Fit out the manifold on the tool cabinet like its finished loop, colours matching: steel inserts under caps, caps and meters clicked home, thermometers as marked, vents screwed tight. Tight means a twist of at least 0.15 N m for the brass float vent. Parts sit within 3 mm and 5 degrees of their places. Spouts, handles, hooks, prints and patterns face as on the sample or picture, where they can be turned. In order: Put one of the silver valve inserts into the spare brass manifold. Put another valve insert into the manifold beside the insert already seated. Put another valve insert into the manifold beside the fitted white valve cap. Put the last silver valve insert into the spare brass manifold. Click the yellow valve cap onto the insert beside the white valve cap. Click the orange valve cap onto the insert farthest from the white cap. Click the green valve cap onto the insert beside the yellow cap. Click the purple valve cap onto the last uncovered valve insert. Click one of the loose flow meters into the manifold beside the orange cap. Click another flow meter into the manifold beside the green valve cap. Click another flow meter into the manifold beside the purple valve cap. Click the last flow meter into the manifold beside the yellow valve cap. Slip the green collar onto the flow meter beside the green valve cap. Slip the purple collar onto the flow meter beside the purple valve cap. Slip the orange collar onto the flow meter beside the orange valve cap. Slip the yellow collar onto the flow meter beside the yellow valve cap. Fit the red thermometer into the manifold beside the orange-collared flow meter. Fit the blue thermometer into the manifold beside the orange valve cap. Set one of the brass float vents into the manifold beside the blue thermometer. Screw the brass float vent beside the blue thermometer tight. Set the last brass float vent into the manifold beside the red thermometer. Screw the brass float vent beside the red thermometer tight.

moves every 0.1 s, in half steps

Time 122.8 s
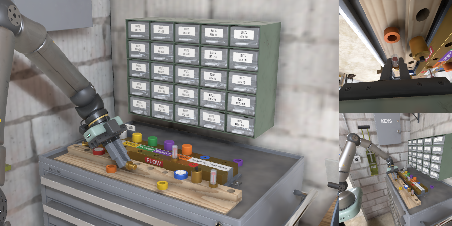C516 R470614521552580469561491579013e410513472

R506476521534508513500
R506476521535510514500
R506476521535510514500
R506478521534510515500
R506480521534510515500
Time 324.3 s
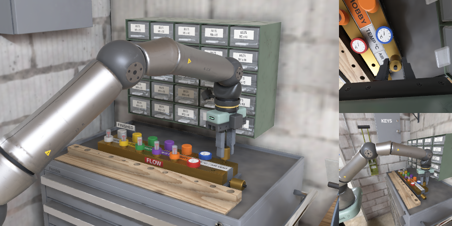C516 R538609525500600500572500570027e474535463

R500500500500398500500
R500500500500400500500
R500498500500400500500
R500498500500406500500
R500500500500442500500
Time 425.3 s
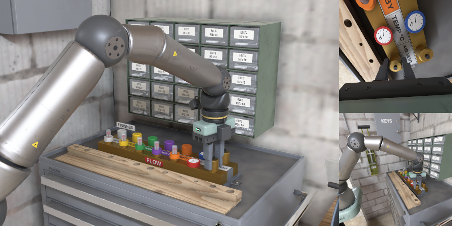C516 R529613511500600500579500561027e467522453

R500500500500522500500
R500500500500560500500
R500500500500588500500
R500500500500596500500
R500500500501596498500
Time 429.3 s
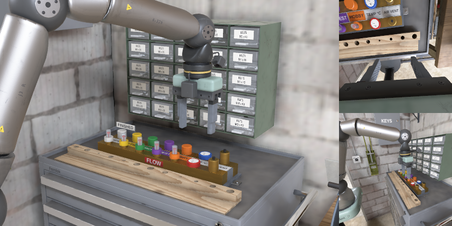C516 R516580493500600500580500440070e442505443

hold
hold
hold
hold
hold
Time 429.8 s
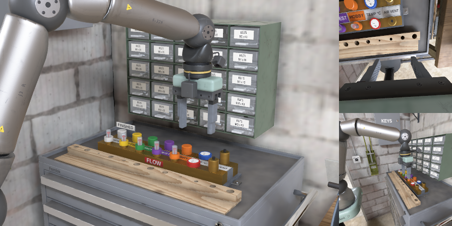C516 R516580493500600500580500440070e442505443

done
